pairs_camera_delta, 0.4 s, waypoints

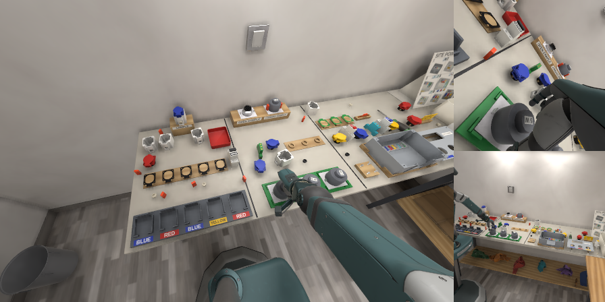R 228 141 592, 25 52 82, -16 -81 57, 54, tips 15 -1 125, 16 94 126, 6 43 74. Base. Head 76 55. Camera 633, 0 -57 -82

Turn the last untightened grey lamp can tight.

position x=-1 y=+7 z=+11 rotation rx=-0.2 ry=+0.0 rz=-0.4 grip=-4 thumb thumb_x=+0 thumb_y=+4 thumb_z=+0 index index_x=-1 index_y=-4 index_z=+0 middle middle_x=+0 middle_y=+0 middle_z=+0 | base forward=+0 left=+0 turn_left=+0.0
